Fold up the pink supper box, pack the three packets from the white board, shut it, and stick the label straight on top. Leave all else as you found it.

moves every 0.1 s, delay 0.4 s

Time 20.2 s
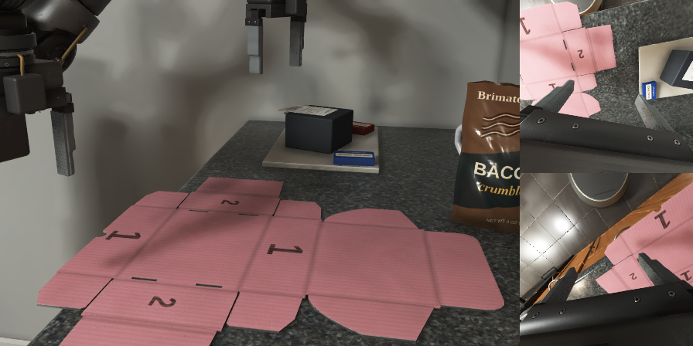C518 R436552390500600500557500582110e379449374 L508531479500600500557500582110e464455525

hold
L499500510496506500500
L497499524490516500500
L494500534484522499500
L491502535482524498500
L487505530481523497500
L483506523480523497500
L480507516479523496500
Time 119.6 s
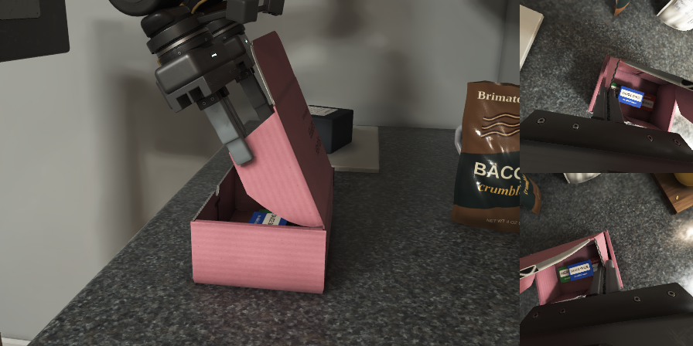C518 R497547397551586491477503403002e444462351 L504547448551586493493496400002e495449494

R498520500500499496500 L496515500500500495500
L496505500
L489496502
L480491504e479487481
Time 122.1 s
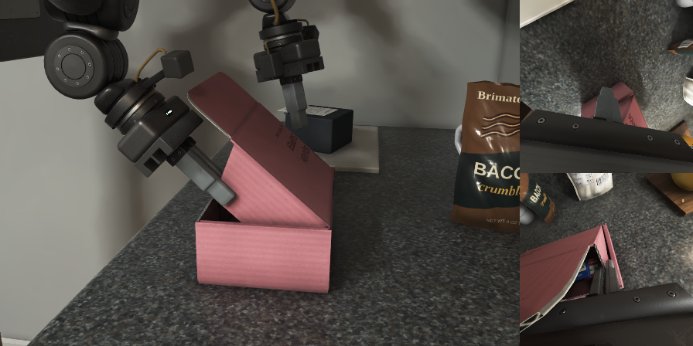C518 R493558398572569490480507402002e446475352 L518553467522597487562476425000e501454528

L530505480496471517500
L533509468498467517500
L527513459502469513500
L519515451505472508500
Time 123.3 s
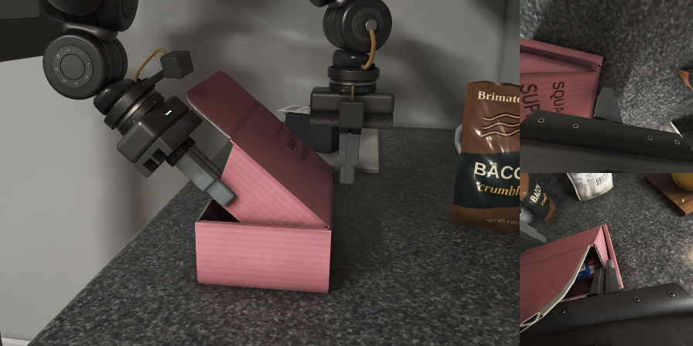C518 R492558398572569490480507402002e446475352 L532567435499600500599501485000e496475483

R497499500
R487495502
R478491504501501501508e509481518
R474489504504506505500e509469523
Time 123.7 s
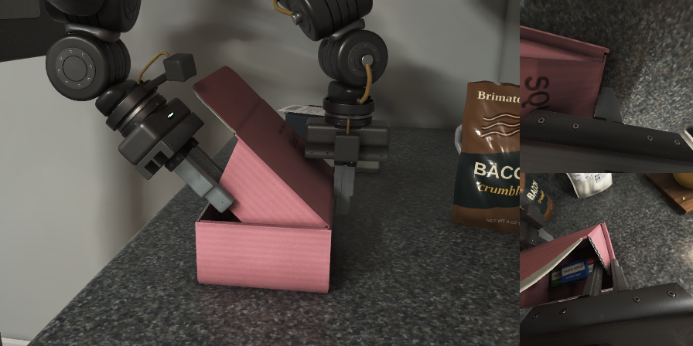C518 R493559398570570490480506402018e446476351 L530576432499600500599501485000e492484475

R475488501509512510500e503459519
R476488499515521516500e493459503
R477489499520528521500e486468490 L500502500
R477491504521533522500
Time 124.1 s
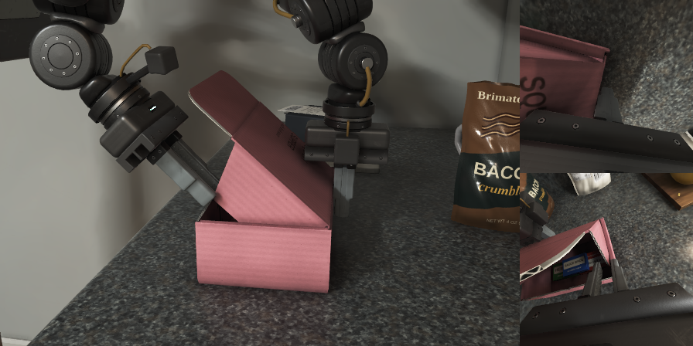C518 R486556399569572491479508403018e447472354 L530577431499600500599501485000e492485475

R477492511519536521500
R478494519516539519500
R479496525514541518500
R481494530512541517500
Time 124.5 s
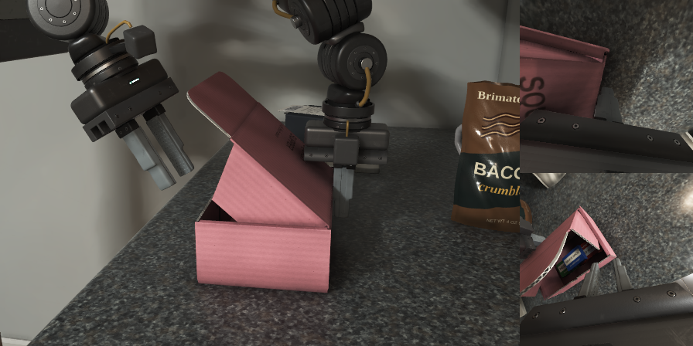C518 R476552399547588490446520418026e445457356 L530577432499600500599501486000e492485475

R485490533511540515500e506496515
R496484536508535512500e507492521
R508481536504528508500
R519487526502517505500
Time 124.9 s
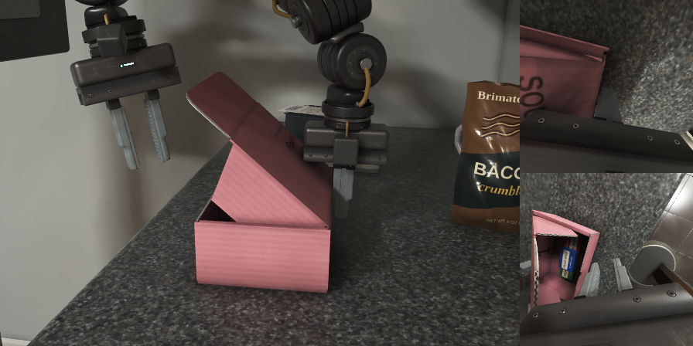C518 R467549407517598494407514466026e445453358 L530577431499600500599501485000e492485475

R524497514
R518502503
R507501499
hold
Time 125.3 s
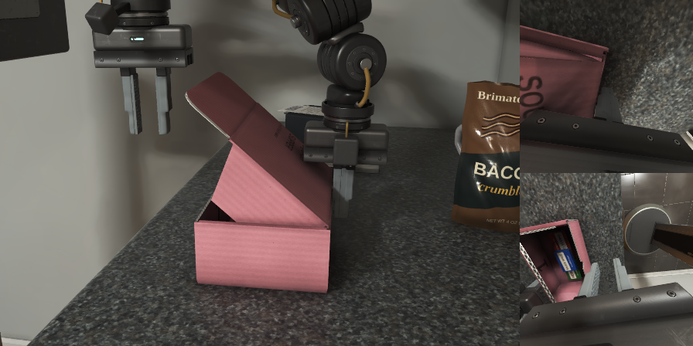C518 R467543422501600499401501512026e448450367 L530577431499600500599501485000e492485475

hold
hold
hold
hold
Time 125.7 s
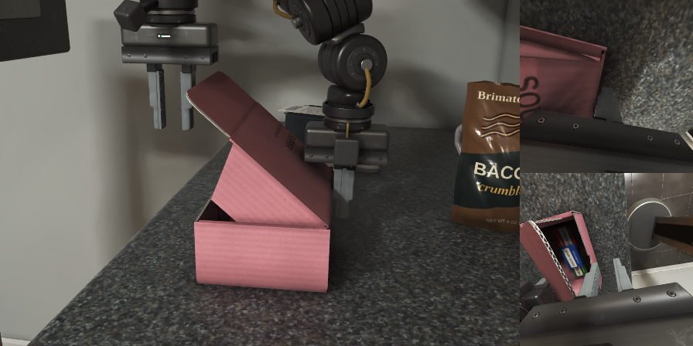C518 R473543423499600500401499515026e450451372 L530577431499600500599501485000e492485475

R497515502
R493529505500500500518
R491535505
R491533503
R493532501
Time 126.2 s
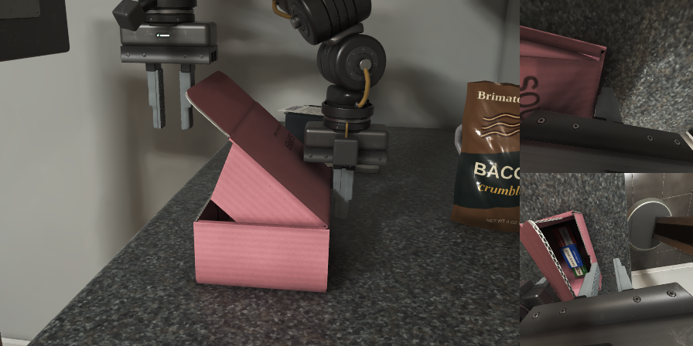C518 R473543423500600500401500515026e450451371 L530577432499600500599501485000e492485476

R496530500500500500500e505520504
R501529500
R504527500
R507525500 L497502499
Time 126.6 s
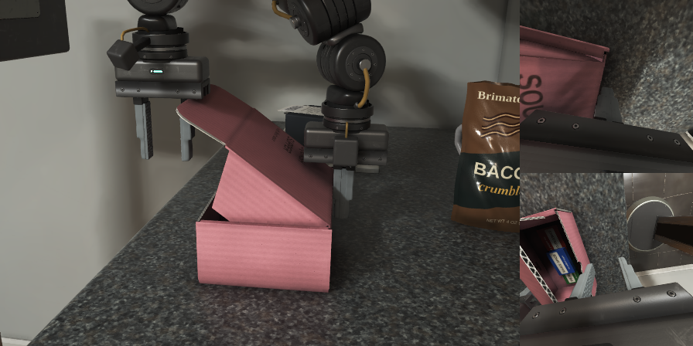C518 R469555425500600500401500515043e453460372 L530577432500600500599500485000e492485476

R508523499500500502489
R510521499 L497504498
R511517498500500503473 L498505498
R512514498500500503500 L498506499
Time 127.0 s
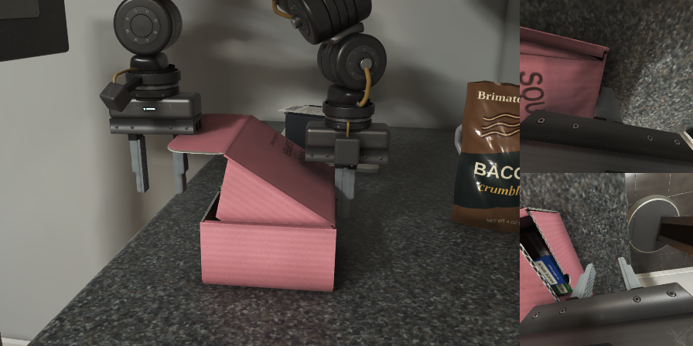C518 R468567425502600500401502515041e455468373 L531577432500600500599500486000e492485476

R513511498 L498505500
R512510498 L498505500
R510509499 L498506500
R505509499 L498508500
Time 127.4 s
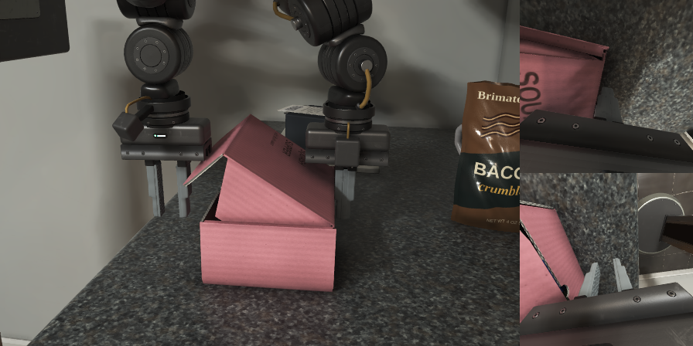C518 R471575425502600500401502514018e456475374 L531578432500600500599500486000e492485475

R502509500 L498509500
R499507500 L498510500
R499505500 L498511500
R499503500 L498510500
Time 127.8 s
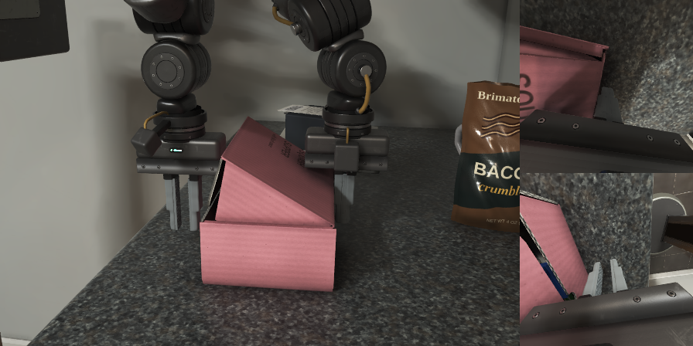C518 R476579424501600500401501514016e457478376 L531579432500600500599500486000e492487475

R500501500 L498510499
hold
L499509499
hold
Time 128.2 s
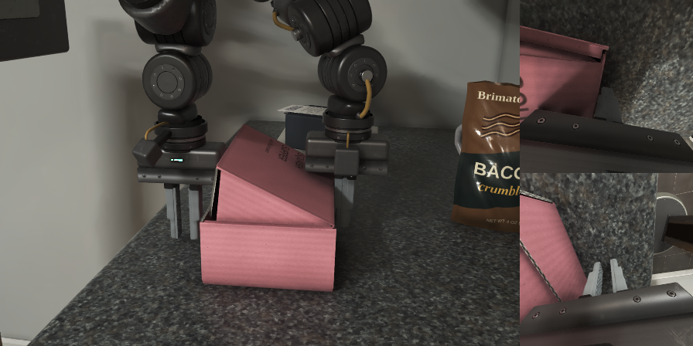C518 R475582424501600500401501514016e457481376 L531581432499600500599501486000e491488474

R501499499
hold
hold
R501477500500500500484e499479499
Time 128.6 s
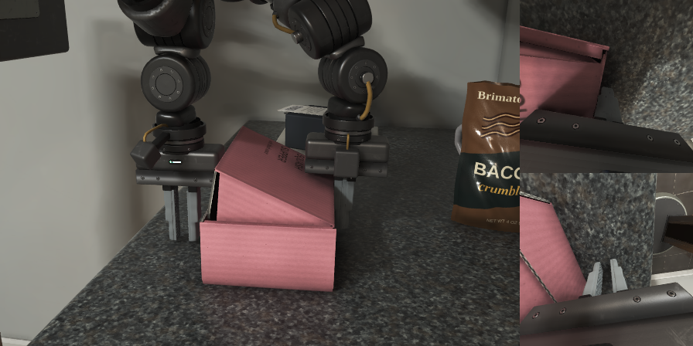C518 R475583424500600500401500514016e457481376 L530581432499600500599501486000e491489474

R501453500
R501437499
R502434500
R512439499
R524451499e493463507
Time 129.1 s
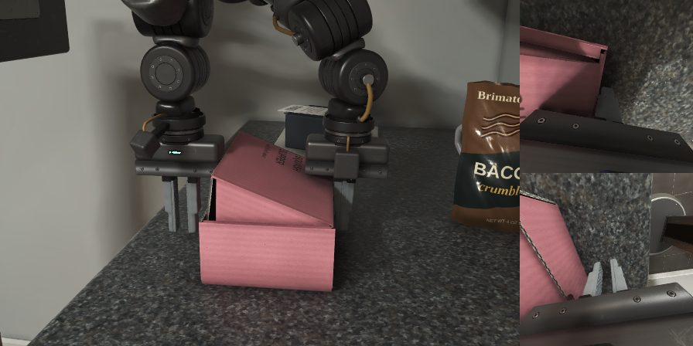C518 R475576424501600500401501514016e457478376 L530582432498600500599502485000e491489474

R536474499
R542495500
R531519499
R516534499 L501503500
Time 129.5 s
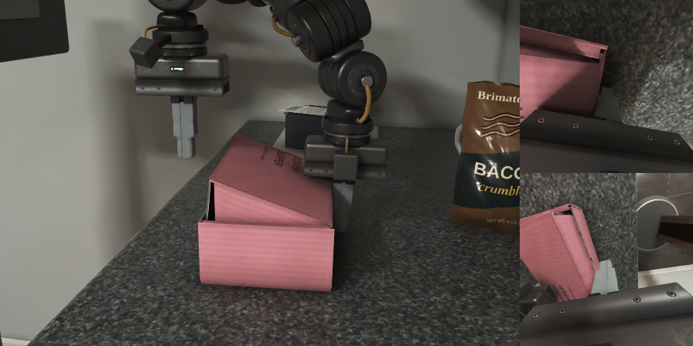C518 R478550424501600500401501514000e453459373 L530582432498600500599502485000e491490474

R505537499 L504495500
R502531499 L506484500e503483504
R500525500 L508470501e504475505
R499518500 L508464505
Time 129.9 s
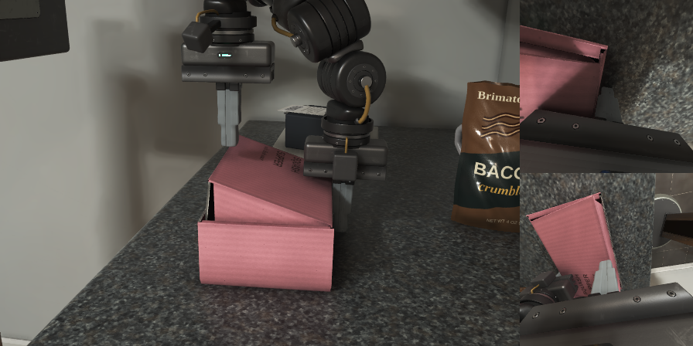C518 R492553424500600500401500514000e455460381 L530582432499600500599501485000e491489474

R500510500 L507461512
R500502500 L505462519
R501489498 L502462526
R504478494502499500500 L499465530500500499500
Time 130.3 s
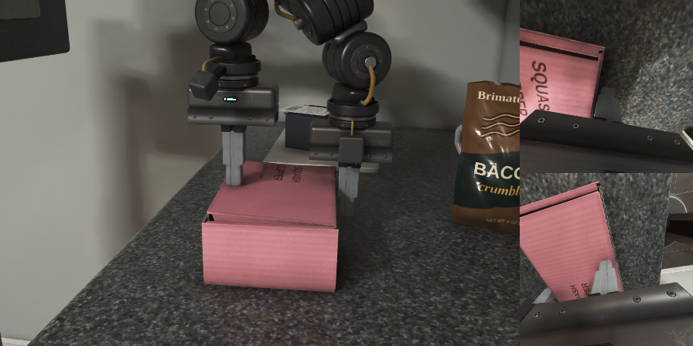C518 R492563423500600500401500514000e457466381 L532574432500600500599500485000e492484475

R510475482507494498500 L492468534499500495500
R515477469512490496500e484487455 L484474537499500492500
R520480458517487495500e478491445 L476480540498500488500
R524482451520484494500 L471485543498500484500
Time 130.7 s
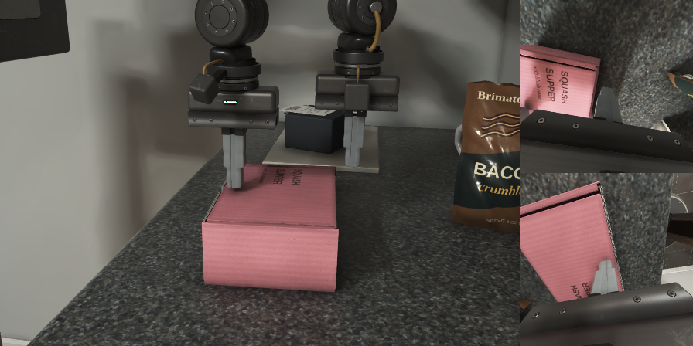C518 R493561423500600500401500514000e457467381 L534559441500600500599500485000e497471485

R525483450521483493500 L467488545498500483500
R524484453520484493500 L468489544498500484500
R515489471512490495500 L479493529499500490500
R506496490504496498500
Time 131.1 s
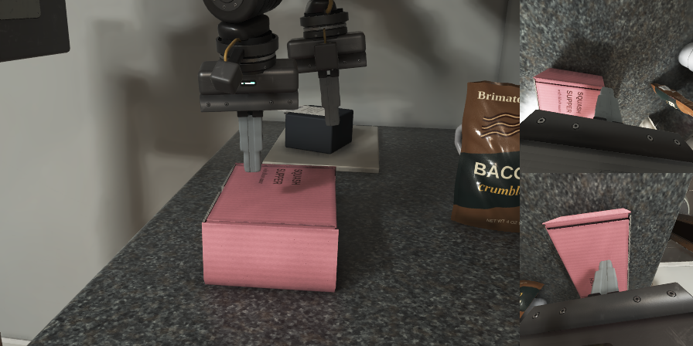C518 R500552409504598519400505499000e451461365 L527548457515599497598485486000e502459510

hold
L500502500
L499501500500501500500
R499500500
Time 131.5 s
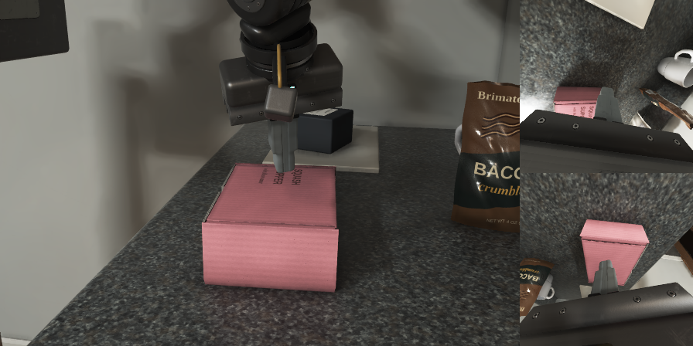C518 R507546393506591542403515483000e443464350 L517544471534594495593465487000e501454529

L499500500500500500500
hold
hold
R501500498 L501500497 B499500501
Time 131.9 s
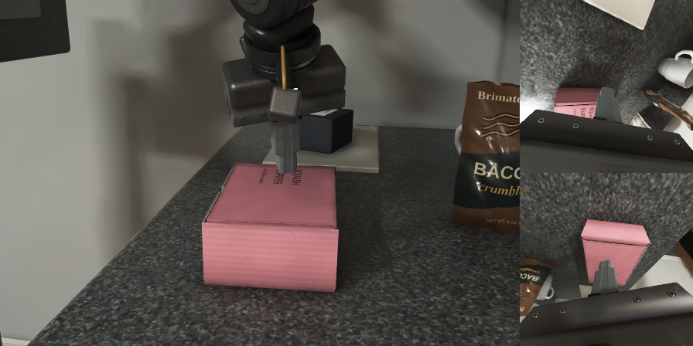C518 R508547393506591542403515483000e443464350 L517544471534594495593466486000e501454529

R501500496500501500500 L502500496 B498500503
R502500495 L504500496500501500500 B496500506
R503500495500501500500 L505500495 B494500509
R504499494500501500500 L507499493500501500500 B493500511
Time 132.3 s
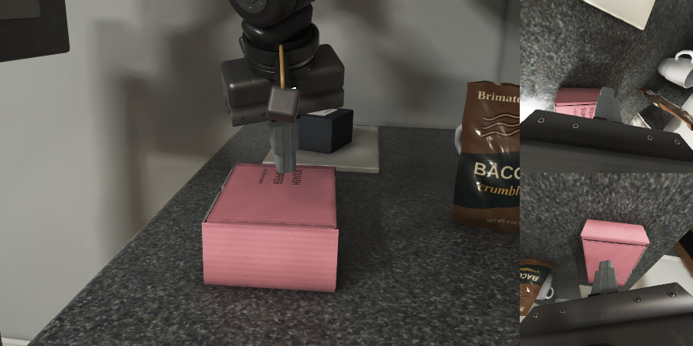C518 R508547393506591542403515483000e443464350 L517544471534594495593466486000e501454529

R504499491500501500500 L509499490500502500500 B492500513
R504500487500502500500 L510500486500502500500 B490500514
R504501484500503500500 L511500483500502500500 B488500516
R504500481500503500500 L512499481500503500500e501500485 B487500518
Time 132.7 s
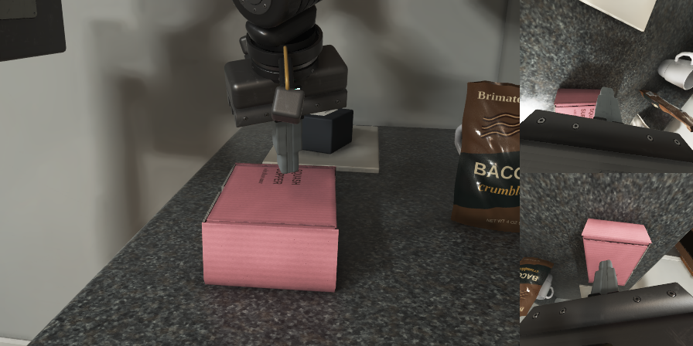C518 R509547394506591542403515482000e444464352 L517545473534594495593466487000e499454530

R504499480500503500500 L513499480500504499500e501500482 B487500520
R506499479500504500500 L514500478500504499500e501501480 B486500521
R506500478500504500500 L516501476500504500500e501503479 B485500522
R505500475500504500500 L517500474499504500500e501503477 B484500523
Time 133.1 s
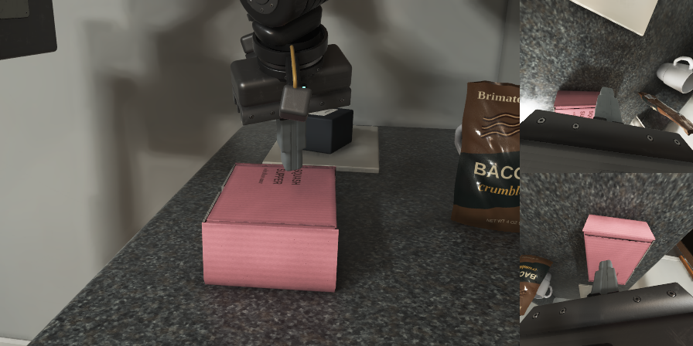C518 R510547397505591542403514481000e444464356 L517545475533594496594467489000e493455533

R505499473500504500500 L516499472499504500500 B484500523
R504499473500504500500 L516499471500504499500 B484500523
R504500472499505500500 L516499471500505499500 B484500523
R504501472500505500500 L517500471500505500500 B484500524
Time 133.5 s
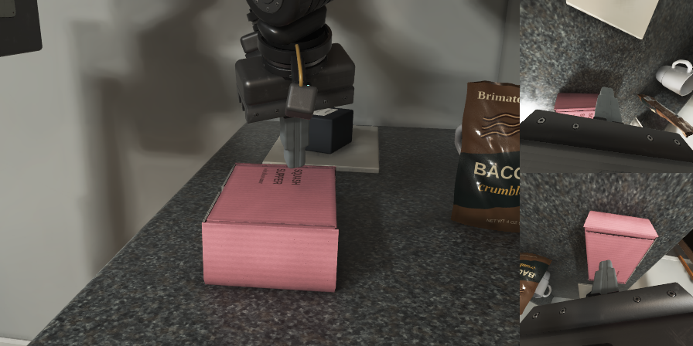C518 R511547399505591542403514480000e444465361 L517545477533594496594466489000e483456534

R504500472500505500500 L517500471500505500500 B485500523
R504500473500505500500 L517500471500504500500 B485500522
R504500472500505500500 L516500471500504499500 B485500521
R502500473500504500500 L514500472500505499500 B486500521
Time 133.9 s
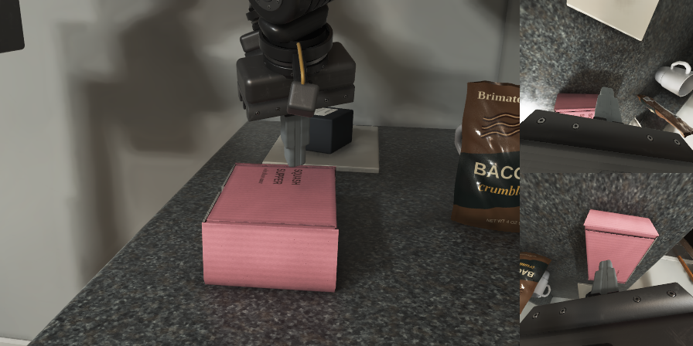C518 R511547399504591542403514479000e444466367 L517544478533594496594466490000e470458532

R501499474500504500500 L513499473500505500500 B487500520
R502500476499504499500 L513499474500504500500 B488500518
R501500477500504500500 L512500475499504500500 B489500515
R500500478500504500500 L510501477500504499500 B491500513
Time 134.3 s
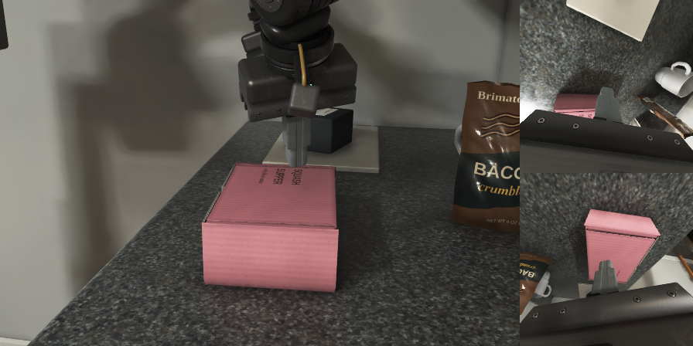C518 R511547399504591542403514480000e443467369 L518545478534594497594466490000e462460528

R499500479500503500500 L508500479500503499500 B492500511
R499500483500503500500 L506500482500503500500 B494500509
R499500485 L505500485 B495500506
R498500489500502500500 L504500488500502500500 B497500504
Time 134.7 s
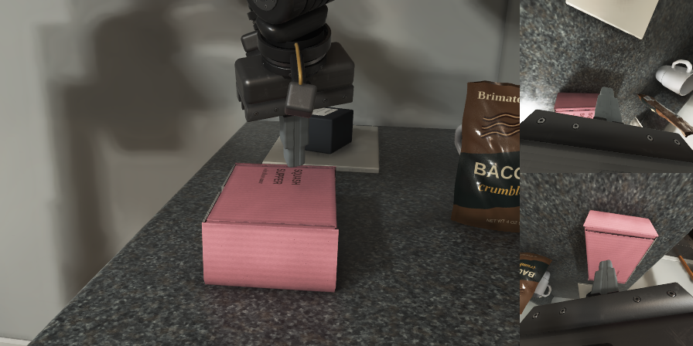C518 R510547398505591542403514480000e442467372 L518544477533594496594467489000e453464522

R497500491 L502500490
R497500493500501500500 L501500493500501499500
R498500494500501500500 L500500494500501500500
L500500496
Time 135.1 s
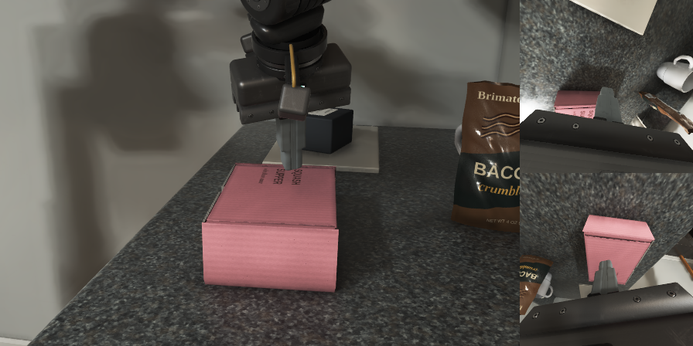C518 R509547396506591542403515481000e441468371 L517544474533594496593466488000e447467515

hold
R499500500
hold
hold
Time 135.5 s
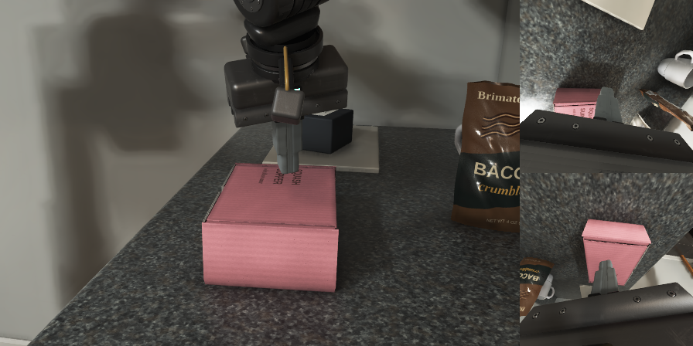C518 R508547393506591542403515483000e439467368 L518545471533594495593466486000e445468511

hold
L499500527498505500521
L498498555497511499500e515488585
L499496571495513498500
L498497573495513499500
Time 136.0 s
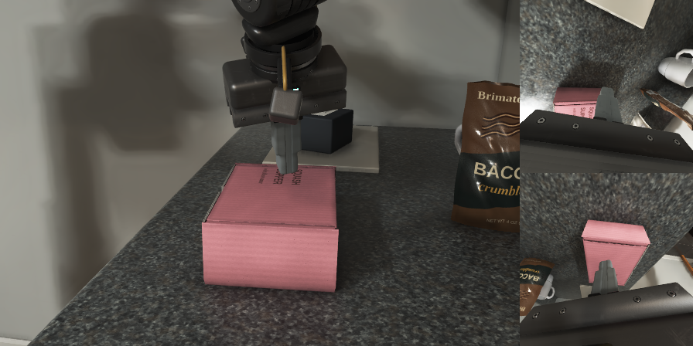C518 R508547393506591542403515483000e439467368 L518545471533594495593466486000e445468510

L497497570496513499500
L497496565496514499500
L497496563496513499500
L497497565496513499500e481500557
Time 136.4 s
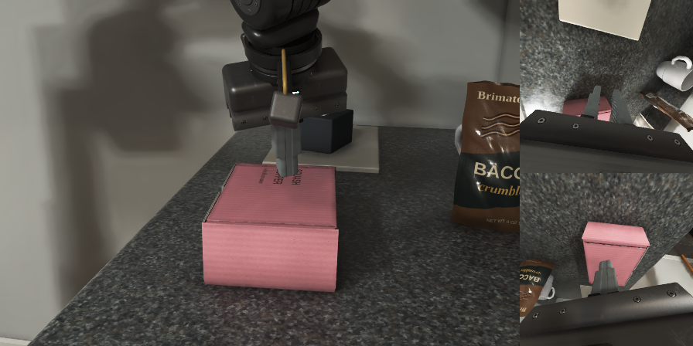C518 R508547392506590542403515483000e439468368 L518544488534593488590464476021e449465537

L497498568496513499500e480499549
L498498570496513499500e480499542
L497497568496513499500
L497497561496512498500
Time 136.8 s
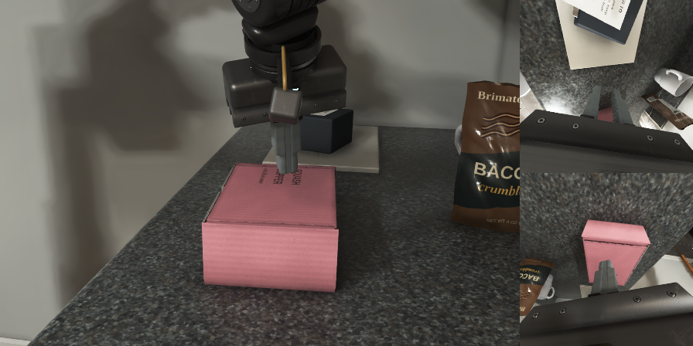C518 R508547393506590542403515483000e439467368 L517543517532592476584461462021e445464568

L498498537497508499500
L499500514
hold
hold
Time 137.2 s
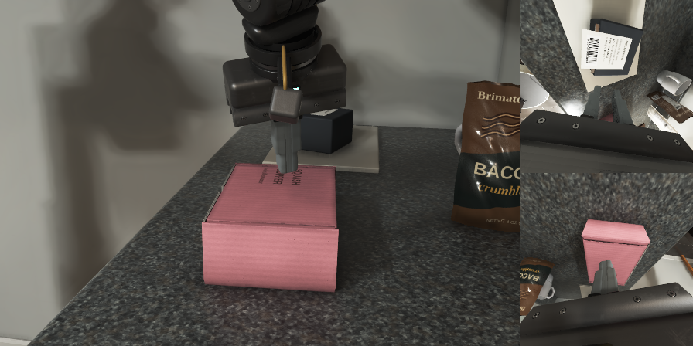C518 R508547393506591542403515483000e439467368 L516542546528589465574457449021e437464586

hold
hold
hold
L499499500
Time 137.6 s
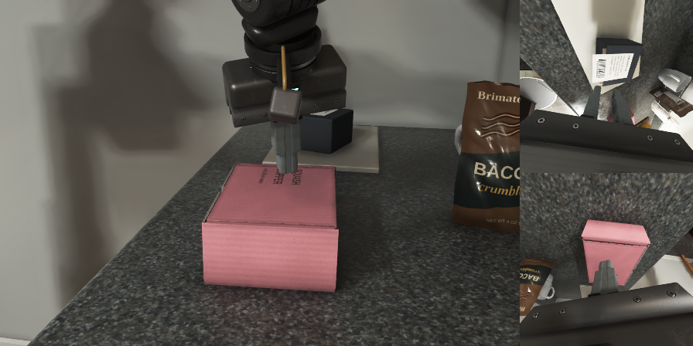C518 R508547393506591542403515483000e439467368 L515541556526588460570455445021e435465590

hold
L500499500
hold
hold
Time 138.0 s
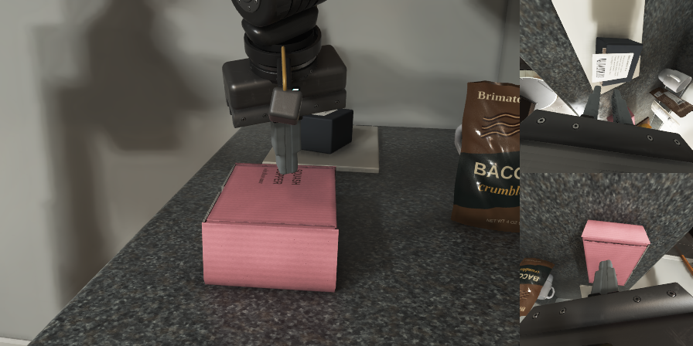C518 R508547393506591542403515483000e439467368 L515541555526588461570455445021e435465590

L498515502490500492500
L496529503479500485500
L495533508476499484500
L497529508479499485500
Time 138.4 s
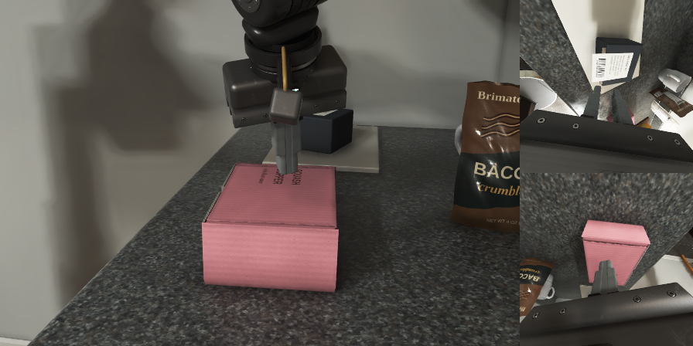C518 R508547393506591542403515483000e439467368 L515541555526588461570455445021e435465590

L499523503486500490500
L502519496493500495500
L506515490
L508515488
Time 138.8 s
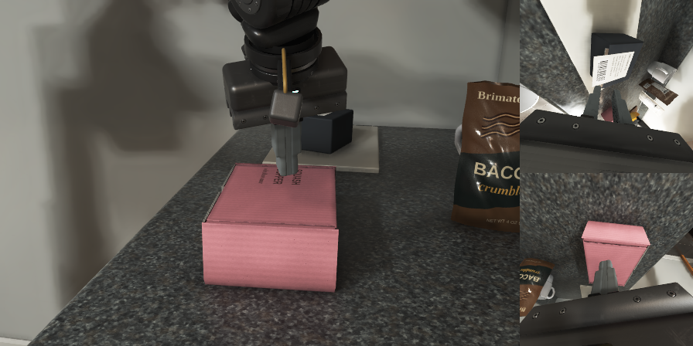C518 R508547393506590542403515483000e439467368 L514550556538573443562434457021e426479603

L508511489
L507505491
L504493494500500499500
L501485497500500499493
